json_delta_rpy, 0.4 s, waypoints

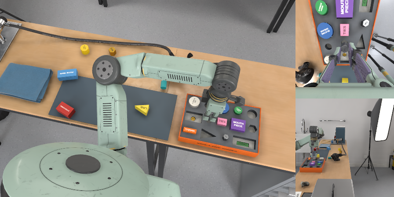R 532 -258 98, 0 0 -100, -100 1 0, 21. Camera 88 -147 1000, 45 12 -89, 22 -98 -2

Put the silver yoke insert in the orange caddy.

{"arm": {"position": {"x": 1.3, "y": -0.5, "z": -10.6}, "rotation": {"roll": 0.1, "pitch": 0.0, "yaw": 0.2}, "grip": 0.10}}
